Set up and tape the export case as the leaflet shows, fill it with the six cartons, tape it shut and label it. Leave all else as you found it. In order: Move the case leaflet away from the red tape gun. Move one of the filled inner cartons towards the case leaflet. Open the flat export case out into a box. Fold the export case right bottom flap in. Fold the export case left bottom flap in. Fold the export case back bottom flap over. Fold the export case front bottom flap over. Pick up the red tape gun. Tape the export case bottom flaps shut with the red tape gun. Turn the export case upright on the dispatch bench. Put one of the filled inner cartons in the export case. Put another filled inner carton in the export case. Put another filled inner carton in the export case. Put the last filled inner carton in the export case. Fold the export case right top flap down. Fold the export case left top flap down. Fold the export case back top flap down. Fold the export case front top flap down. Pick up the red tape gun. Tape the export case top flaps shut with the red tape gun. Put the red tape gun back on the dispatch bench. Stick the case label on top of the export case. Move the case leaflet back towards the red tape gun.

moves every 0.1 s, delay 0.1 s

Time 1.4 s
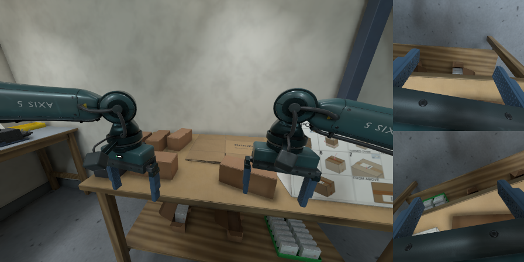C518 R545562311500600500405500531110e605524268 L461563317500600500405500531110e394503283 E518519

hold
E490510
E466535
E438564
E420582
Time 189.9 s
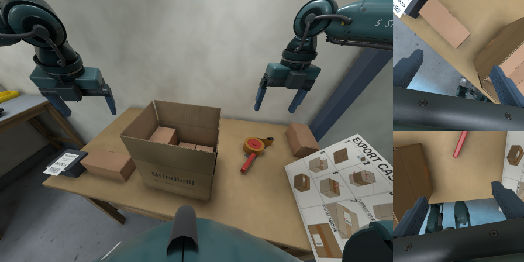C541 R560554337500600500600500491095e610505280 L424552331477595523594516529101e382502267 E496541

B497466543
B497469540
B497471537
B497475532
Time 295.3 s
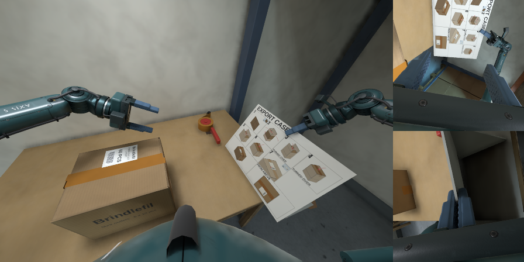C541 R591589348444579526583549528003e631539259 L465568341590542508542409504080e377537272 E496541

hold
hold
R500486501
R497472501500498499500
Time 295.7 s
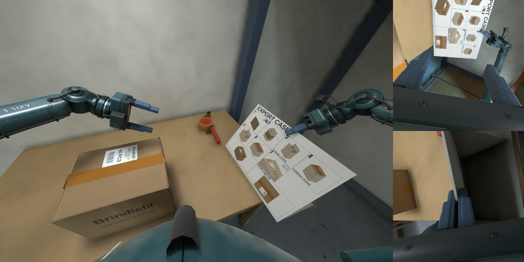C541 R592589348444579526583549528003e631539259 L465568341590542508542409504080e377537272 E496541

R481466500500487497500
R465469499500474496500
R457472500501467495500e483488539
R455474500501466495500e479486541
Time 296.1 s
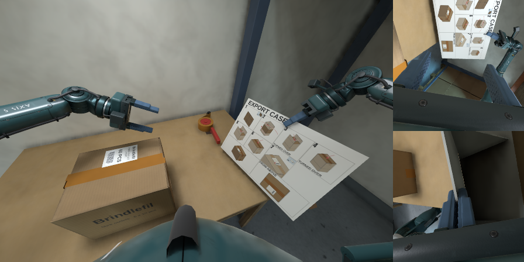C541 R582576348445583511576544548003e629537266 L465568341590542508542409504080e377537272 E496541

R457480499500467496500e475486541
R457485498499466497500
R457493499499466499500
R457502499498467501500
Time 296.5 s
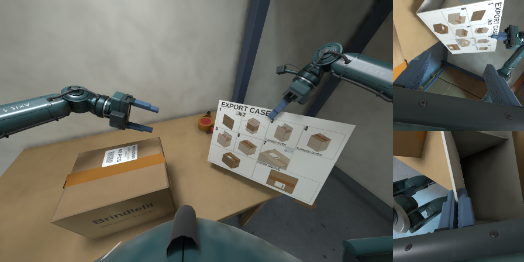C541 R562568347453586481541541582003e615530288 L465567341590542508542409504080e377537272 E496541

R458511499497468503500
R457516499496467504500
R458520500496468504500
R460523500496469504500
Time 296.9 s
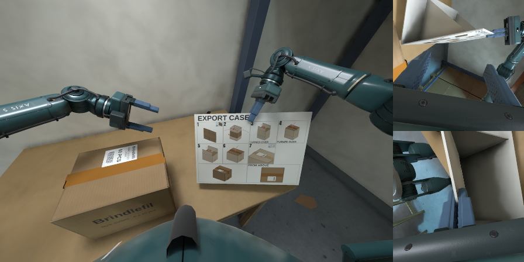C541 R544574347464582456496546589003e597533303 L465567341590542508542409504080e377537272 E496541

R470527500497476504500
R482528500498485502500
R494524500499494501500
R498519499499498500537
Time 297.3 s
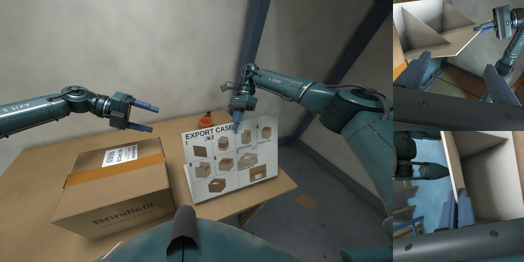C541 R535584347474580445472548583003e585538309 L465567341590542508542409504080e377537271 E496541

R500512499
hold
hold
hold
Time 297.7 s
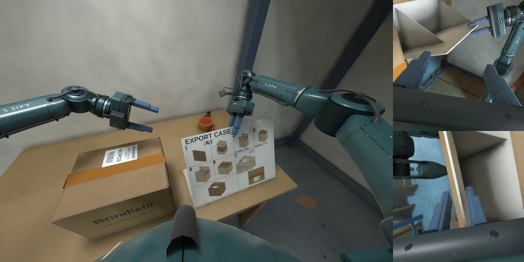C541 R535588347474579445472548583027e584541310 L465567341590542508542409504080e377537272 E496541

hold
hold
hold
R504487509
R508476517
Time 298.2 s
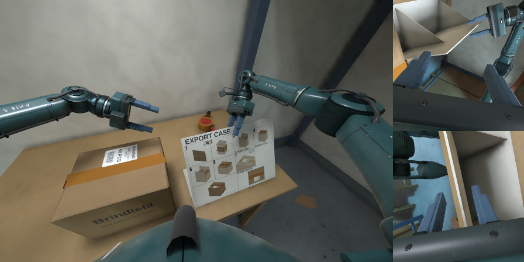C541 R535588347474579445472549583040e582540310 L465567341590542508542409504080e377537272 E496541

R508473518
R507479514e481484504
R506481513e477476503
R504486510e480481502
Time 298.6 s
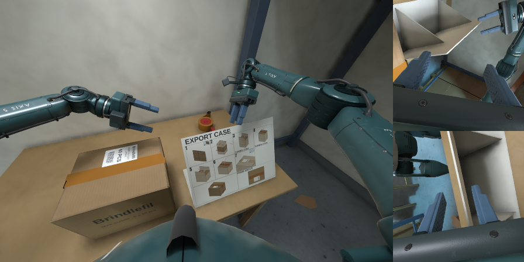C541 R538579353474579445472549583040e576535312 L465567341590542508542409504080e377537272 E496541

hold
hold
R501501500
hold
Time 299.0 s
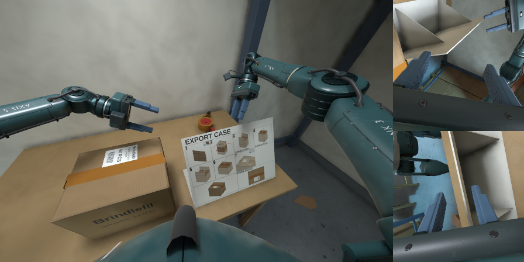C541 R539575356474579445472549583040e571531313 L465568341590542508542409504080e377537272 E496541

R500499499500500500540 L499499499500500500530
R501485496500500500540e506488497 L491486490
R503466492500500500540e510472492 L480470479
R503453489501500500540e507459490 L473460472
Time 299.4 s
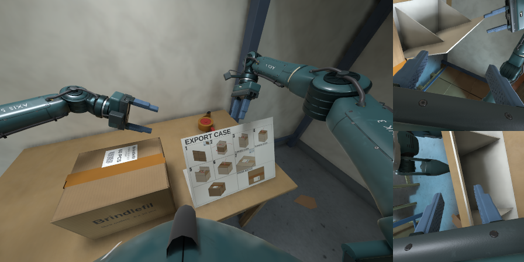C541 R539573355474579444472549583051e572529312 L463565339590542508542409504092e376536269 E496541

R503452488500500500540e499454487 L473459471
R503468492500500500540e496466490 L482472480
R502487498500501500533 L493489492
R501499501
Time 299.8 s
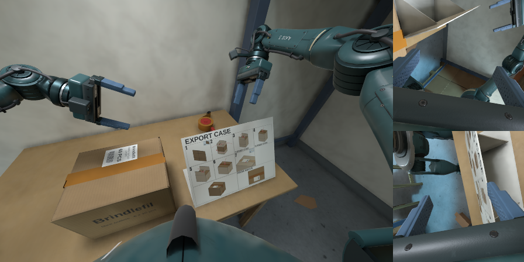C541 R541555351474580445472548583087e573512309 L453550329590542509542409504110e370532257 E496541

hold
hold
hold
hold
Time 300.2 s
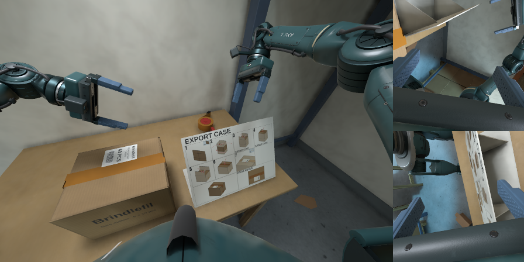C541 R541555351474580445473548583110e573511308 L453550329590542508542409504110e370532257 E496541

hold
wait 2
L499499500
hold
hold
